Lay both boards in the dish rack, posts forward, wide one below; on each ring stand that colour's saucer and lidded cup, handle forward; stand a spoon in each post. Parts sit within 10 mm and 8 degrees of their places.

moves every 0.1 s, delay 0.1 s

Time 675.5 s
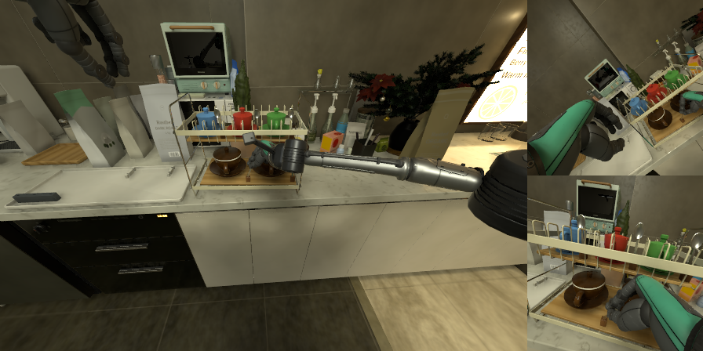C537 R490579372449581530508470595000t516541624i525550626m507553625r490543556l478542551e586539290 L442508325499593537499537407014t515467625i524439625m506439625r490460566l479461560e381529264 E500530

R500502501
hold
R500500500
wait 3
Rt503519492i497493497
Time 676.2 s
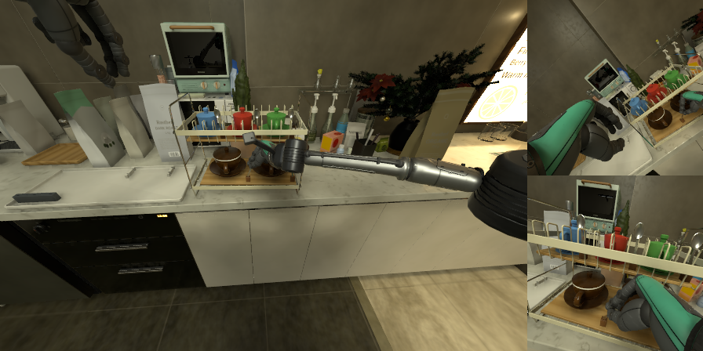C537 R490579372449581530508470595000t516541624i525550626m507553625r490543556l478542551e586539290 L442508325499593537499537407014t515467625i524439625m506439625r490460566l479461560e381529264 E500530

hold
hold
R500499500
R500497500
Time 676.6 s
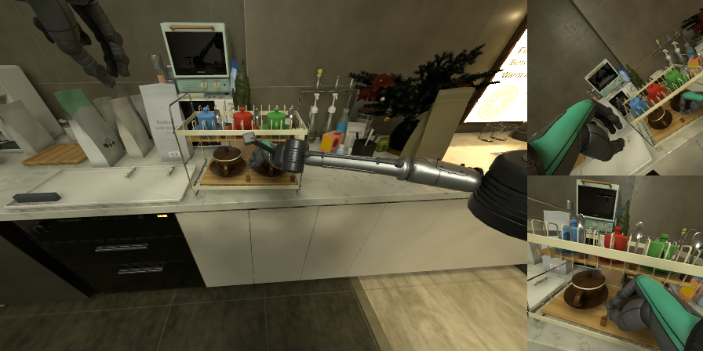C537 R490579372449581530508470595000t516541624i524550626m507553625r490543556l478542551e586539290 L442508325499593537499537407014t515467625i524439625m506439625r490460566l479461560e381529264 E500530

hold
hold
hold
R500499500
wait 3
R500500498
hold
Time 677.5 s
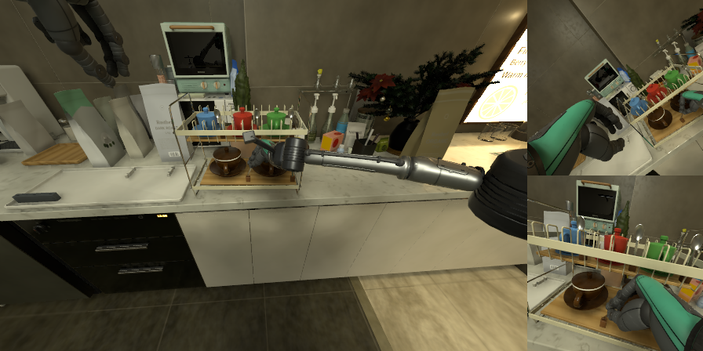C537 R490579372449581530508470595000t516541624i524550626m507553625r490543556l478542551e586539290 L442508325499593537499537407014t515467625i524439625m506439625r490460566l479461560e381529264 E500530

R500499498
R500499499
hold
hold
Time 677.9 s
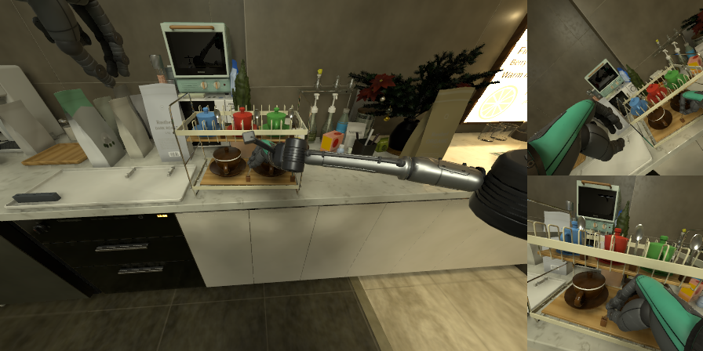C537 R490579371449581530508470595000t516541624i524550626m507553625r490543556l478542551e586539290 L442508325499593537499537407014t515467625i524439625m506439625r490460566l479461560e381529264 E500530

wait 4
R500500500
R500501500
R500502500
R500501501499501500500i499494498
R499500502498501499500
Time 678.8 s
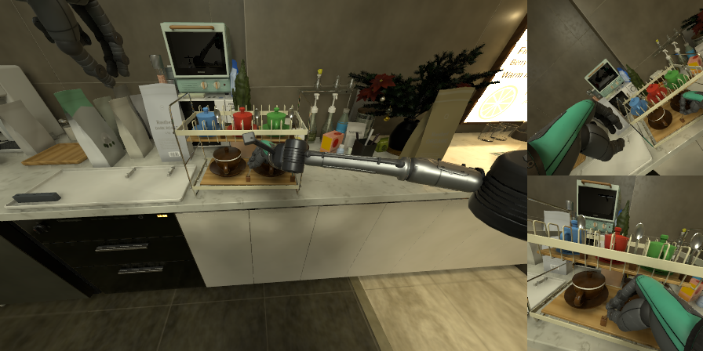C537 R490579371449581530508470595000t516541624i524550626m507553625r490543556l478542551e586539290 L442508325499593537499537407014t515467625i524439625m506439625r490460566l479461560e381529264 E500530

R498499503499502498500
R498499504500503498500
R498500504501503498500
R499500503
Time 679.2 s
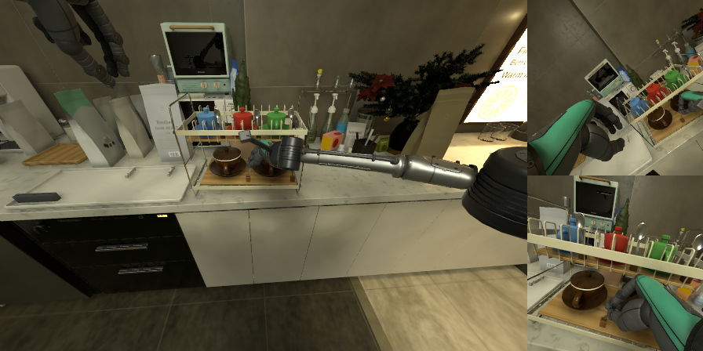C537 R489579373452582531510470595000t516541624i525550626m507553625r490543556l478542551e583538291 L442508325499593537499537407014t515467625i524439625m506439625r490460566l479461560e381529264 E500530

hold
R500500500
hold
hold
